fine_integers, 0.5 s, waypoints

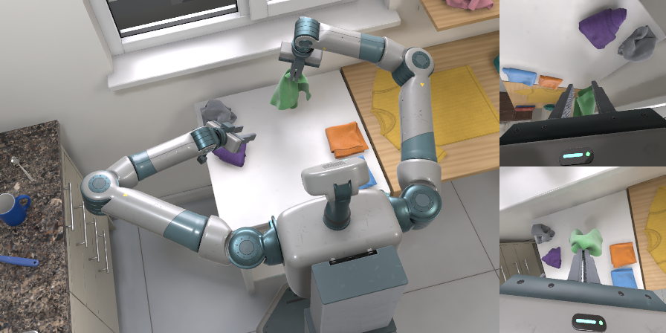R 657 -49 1103, 23 9 -97, -37 -91 -18, 5. L 562 148 983, 45 -56 -69, 79 62 1, 45. Base. Camera -530 254 2536, 52 -5 -85, -22 -97 -8
65716,-4936,110251,-29286,5886,-3189,467,56232,14831,98289,10478,21328,-4315,4471,0,0,0

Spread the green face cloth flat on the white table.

64917,-7221,116102,-27821,10659,-932,487,56046,12272,98004,9045,19181,-5340,4471,-5,2,1
